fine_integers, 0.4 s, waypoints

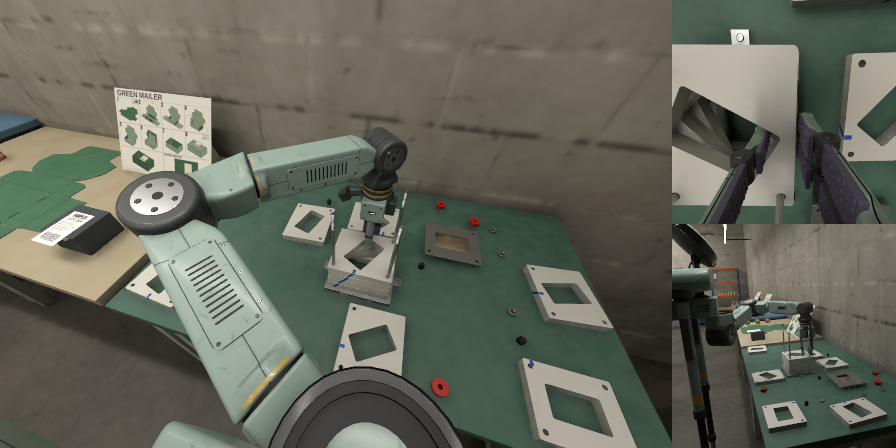R 663 56 94, -1 0 -100, 100 0 -1, 28. Base. Camera 234 23 571, 67 20 -71, 28 -96 0
66333,5645,9423,-22176,-22182,41,2792,0,0,0

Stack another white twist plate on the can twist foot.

66112,6415,14338,-22186,-22170,41,2796,-11,-2,-1
